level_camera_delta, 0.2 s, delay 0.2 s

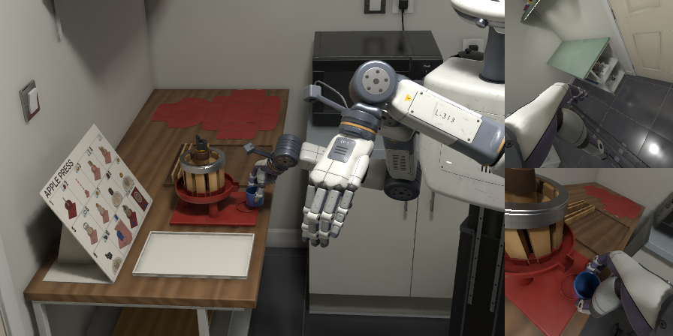R -32 995 1766, -33 94 -5, -16 0 99, 47, tips 15 15 125, 24 77 125, 6 77 125, -10 43 56, -22 42 51. L 100 581 940, 0 100 0, 59 0 81, 96, tips 15 12 123, 21 -106 124, 4 -106 125, -13 -107 122, -28 -104 102. Base. Camera 1059, -2 46 89, 100 4 0

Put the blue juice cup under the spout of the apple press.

R478509503499500499485t501515498i500493499m501493499r500499500l500500500 L500500500
